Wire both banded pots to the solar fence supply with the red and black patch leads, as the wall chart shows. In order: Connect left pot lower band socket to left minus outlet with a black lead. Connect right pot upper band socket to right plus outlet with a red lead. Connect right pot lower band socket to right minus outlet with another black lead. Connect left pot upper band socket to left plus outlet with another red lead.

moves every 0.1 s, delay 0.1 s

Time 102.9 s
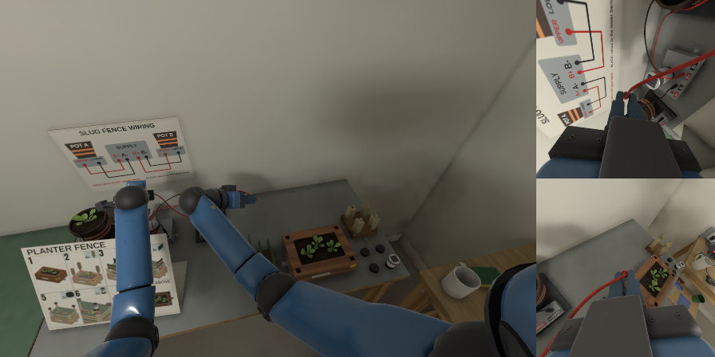C544 R487656386561558554579454460010e505634300 L389655392462563567506575434010e431644280

B517509517
B520511519
B522512522
B524513524
L499500500 B526515526
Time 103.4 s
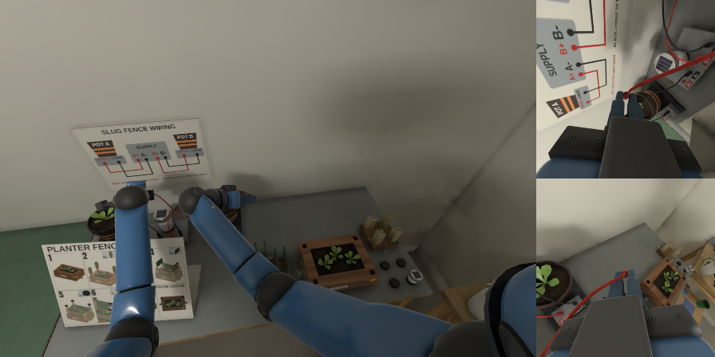C544 R487656386561558553579453460010e505634300 L389655391462563567506574434010e431644279

B528516528
B529516529
B531517530
B532518531
B532518532
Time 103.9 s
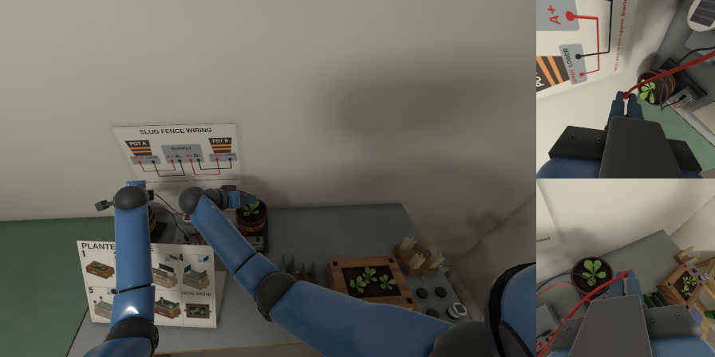C544 R487656386561558553579453460010e504634300 L389655391462563567506574434010e430644280

B532517532
L500499499 B532518532
B531518531
B530517530
B530516529
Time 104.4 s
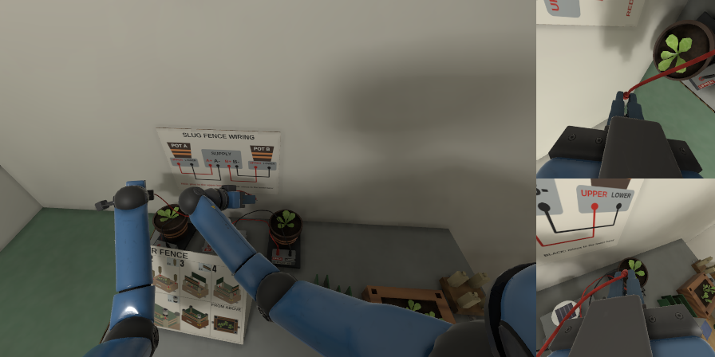C544 R487656386561558553579453460010e505634300 L389655391462563567506574433010e431644279

B528515528
B526514526
B524513524
B522512521
B519510519
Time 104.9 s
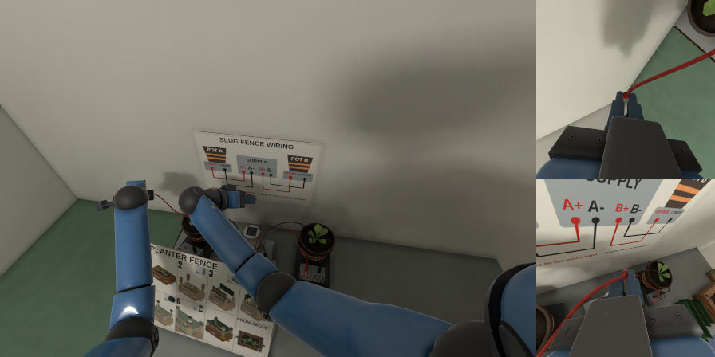C544 R487656386561558553579453460010e506634299 L390655391462563567506574433010e431644279

B516509516
B513507513
B510506510
B507504507
B504502504
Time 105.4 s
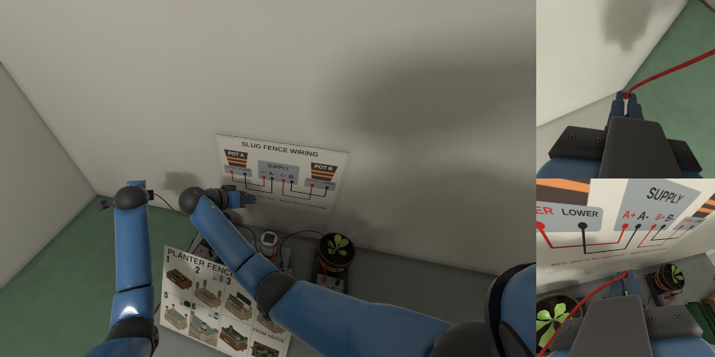C544 R487656386561558553579453460010e507634298 L390655391462563567506574433010e432644279

hold
hold
hold
hold
hold
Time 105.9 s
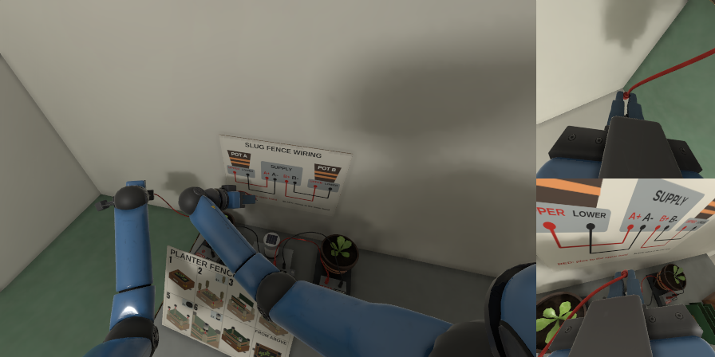C544 R487656386561558553579453460010e507634299 L389655391462563567506574434010e432644279

hold
R499503499502504505500 L501502500499500498500
R498507497504508511500 L504504499499500497500
R497510495505512516500 L506506498499500496500
R496512493506516520500 L508508498498501494500
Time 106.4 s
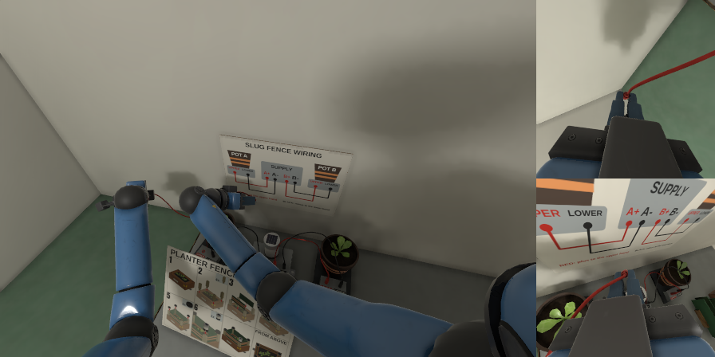C544 R486658385559563551580464452010e507634299 L391657391464565566509573433010e432644279

R495512492506519522500 L508509498497501493500
R494513492506520521500 L508509498497500493500
R492512491506522521500 L509509497497500493500
R492511490505523521500 L509509497497501493500
R492509490504523520500 L509509497497501493500
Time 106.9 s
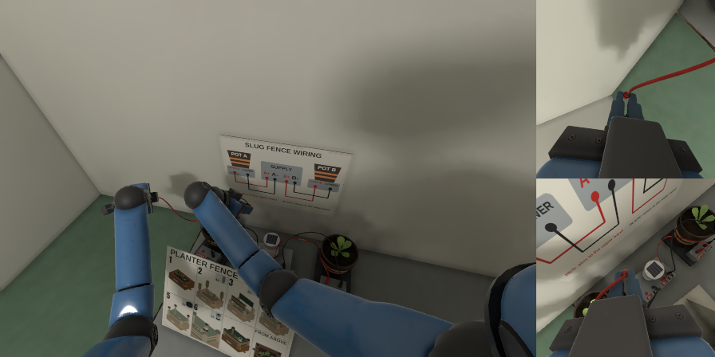C544 R483665380547579539562501422010e509634300 L395662390473573563517568429010e432643279

R492508490503523519500 L510508497497501493500
R491507490502523518500 L509507497497500493500
R491506491501521515500 L508506497497500494500
R493504493501517511500 L507505498498501495500
R495502494500512508500 L505504498498501497500
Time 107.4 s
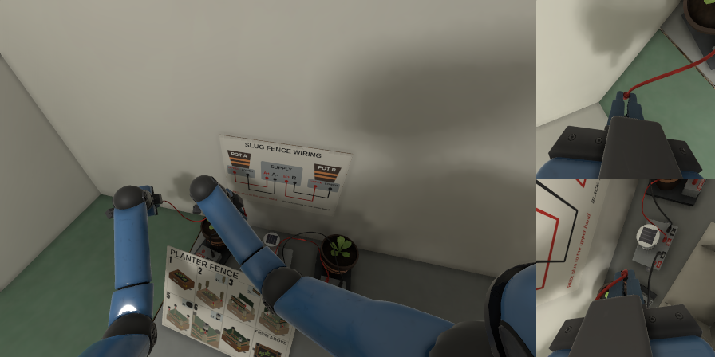C544 R478669375533591526522519404010e510634302 L400666389483579560525562425010e431643280

R498501496500506505500 L502502499499500498500
hold
R500500500500501500500 L500499499
hold
hold
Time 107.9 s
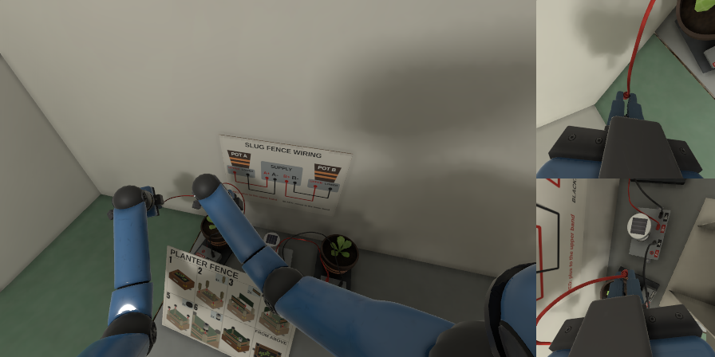C544 R477670374530593523512520403010e510634302 L401667388485580559526560425010e431643280

hold
hold
hold
hold
hold
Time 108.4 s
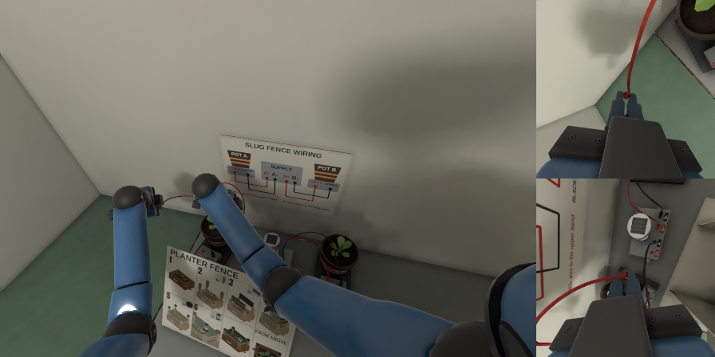C544 R477670374530593523512520403010e510634302 L401667388485580559526560425010e431643280

hold
hold
hold
hold
R503511494498501499500 L502507498499500498500
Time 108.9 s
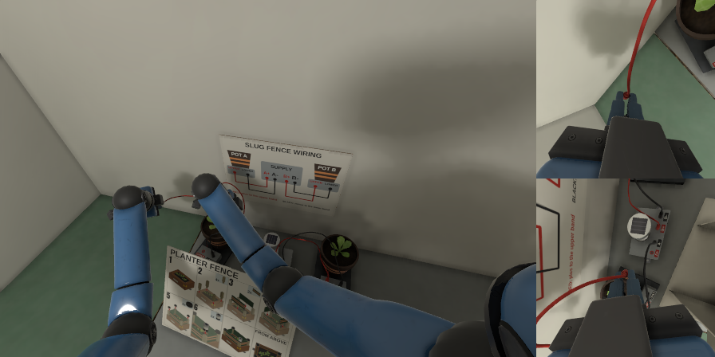C544 R477670374530593523512520403010e510634302 L401667388485580559526560425010e431643280

R507523488495502497500 L503515496498501496500
R509529484493503496500 L504523494495502490500
R509530483492504496500 L505528493492503485500
R509529484493503496500 L507527492490504482500
R508525487494503496500 L507525493490504481500
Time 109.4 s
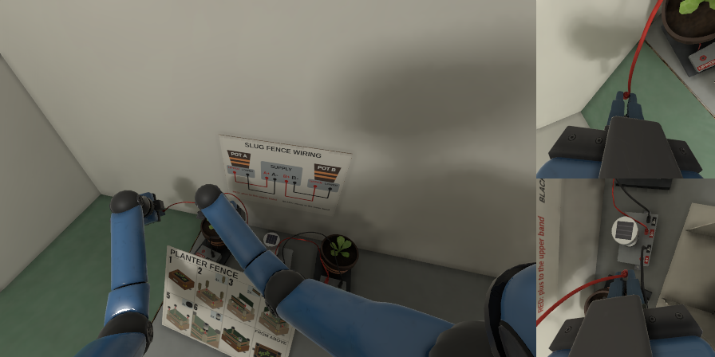C544 R481683367537592511508509401010e512636300 L403678386502586551533548419010e427640282

R506520490495502497500 L508522493490504482500
R504517492497502498500 L509519493491504484500
R504515494498501499500 L510517493492503486500
R503513496498501499500 L511516494493503487500
R502512497 L511514494493503488500
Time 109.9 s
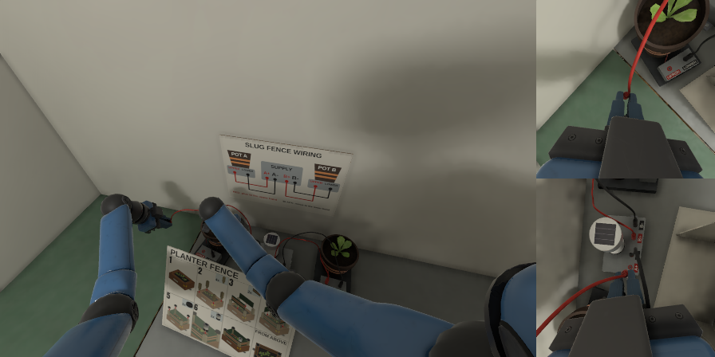C544 R484694363541591503505501400010e512636300 L408690382532588535538522410010e420632289

R501511498 L511514494494502489500
R501512498499500499500 L513514493495502490500
R501512499 L516514492495502491500
R500512499500500500500 L521515491495502492500
R500511499 L526516489496502493500
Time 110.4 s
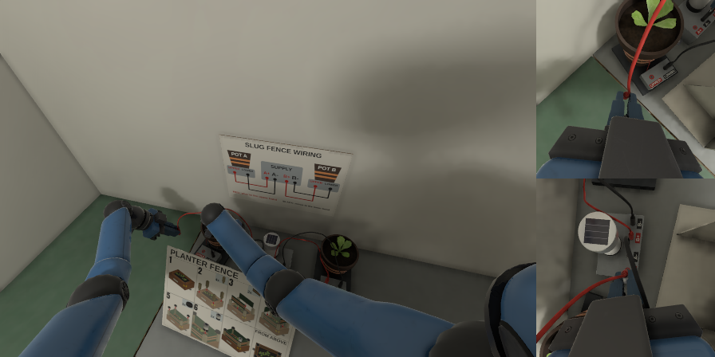C544 R485701362543590501504500400010e511635301 L416698379550583524537505407010e417625295

R500508500 L527514489498501496500
R500504500 L525511489
L524508490
L522507491
L519506493
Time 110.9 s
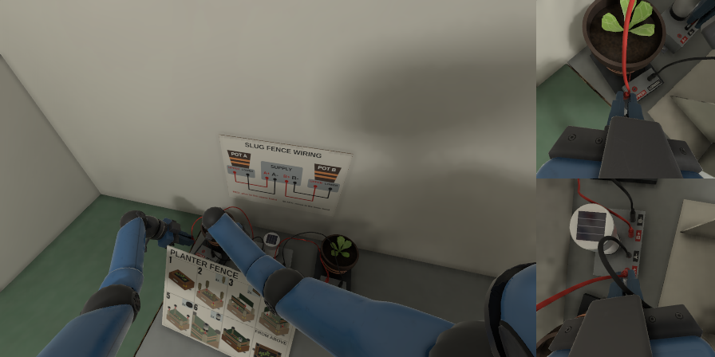C544 R484704362542591502504500400010e511635301 L429704373555581521536500407010e425635288

L516504494
L510502497
hold
hold
L500500499
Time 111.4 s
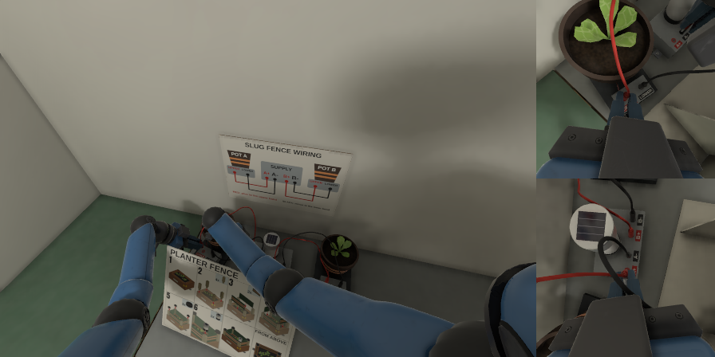C544 R484704362542591502504500400010e511635301 L435706371555581521536500407010e427638286

L500500499
hold
hold
hold
hold
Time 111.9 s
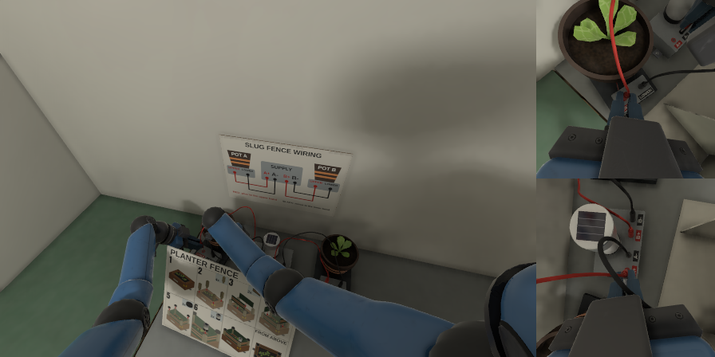C544 R484704362542591502504500400010e511635301 L435706371555581521536500407010e427638286

hold
hold
R501508500 L500504500
R501517499 L501508499
R501517499 L501508500
R500512500 L500507500
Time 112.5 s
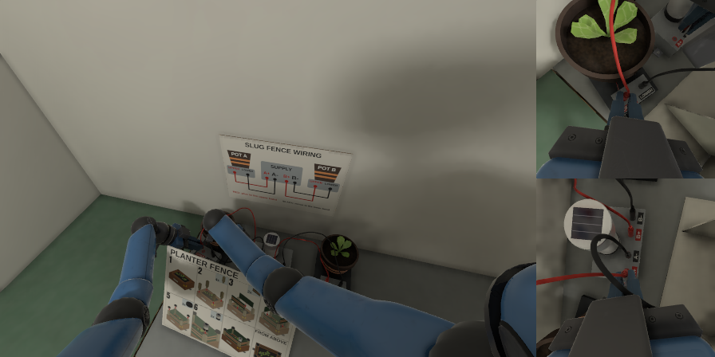C544 R485708362543590502504500400010e510634302 L435709371555581521536500407010e427637287

R500510500 L500507500
R501509500 L500508500
R500506500 L500506499
R501505500 L500507499
hold
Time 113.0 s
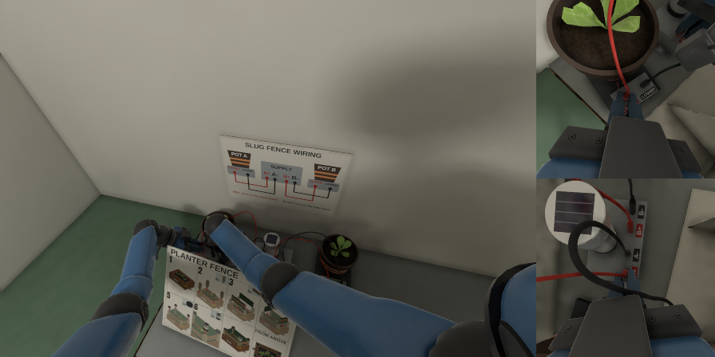C544 R485712362542591502504500400010e508632305 L435712372555581522536501407010e426636289

R501504500
L500503500
hold
hold
R501506500 L500506500
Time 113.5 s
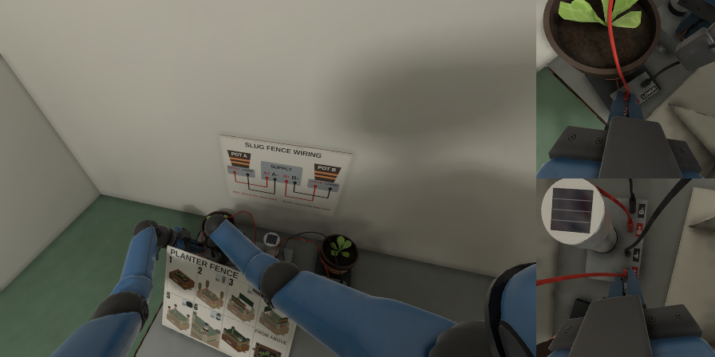C544 R485713362542591502504500400010e509632304 L435712371555581521536500407010e426635289

R501510500 L500510500
R501512500 L500514500
R501514500 L500516500
R501513500 L500516500
R501511500 L501514501
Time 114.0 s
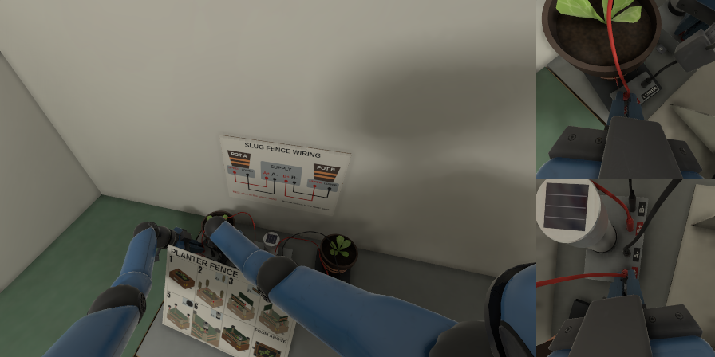C543 R484715363543590503504501400010e506628308 L434715373556580522536501407010e424632293

hold
hold
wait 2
R501511500
L501511501
R501507501 L501507501
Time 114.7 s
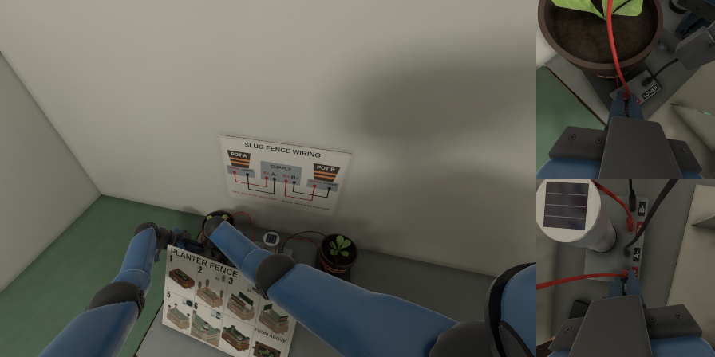C543 R484715364543590503504501400010e505628309 L434714373556580522535501406010e424631294

R501502500499500501510 L501502501498500502510
L501501501
R501501500
hold
hold
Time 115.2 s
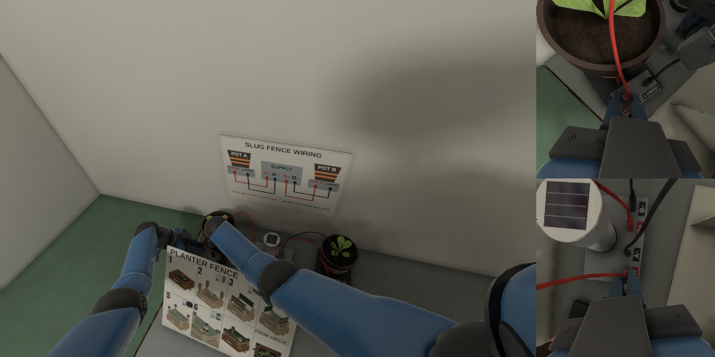C544 R485715362543590502504500400014e508631305 L435714371555581521535500406020e426633290

hold
L500499499
R499497500 L499497499
R498493499 L497494498
R496490499 L495491498
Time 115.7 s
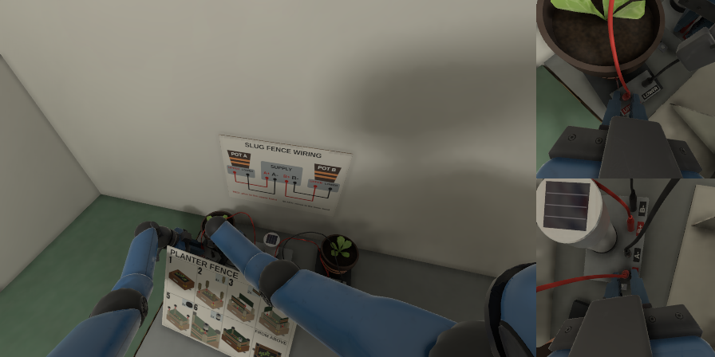C544 R485714362542591502504500400020e508632304 L435714371555581521535500406020e426635289

R496488499 L495489498
R496483500 L495484498
R495476500 L494477497
R495464499 L493464497
R495453499 L492454496
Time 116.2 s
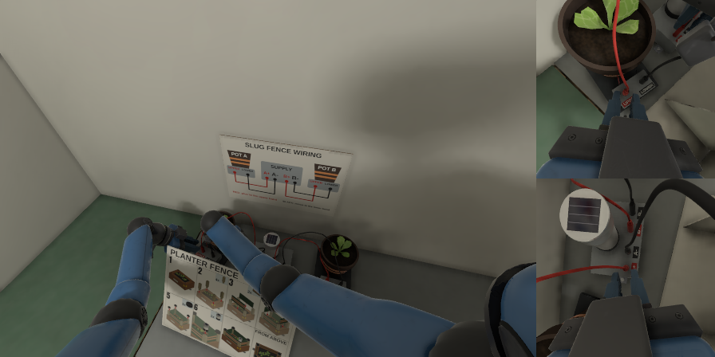C544 R482704362542591502504500400020e509634301 L432704370555581521536500407020e426639283

R490446504503499502500 L492449496
R485442513507497505500 L492451495500499500500
R484441520511494508500 L492455494500498501500
R486442524513491510500 L492458495500497502500
R496443524512487511500 L491458498501495503500
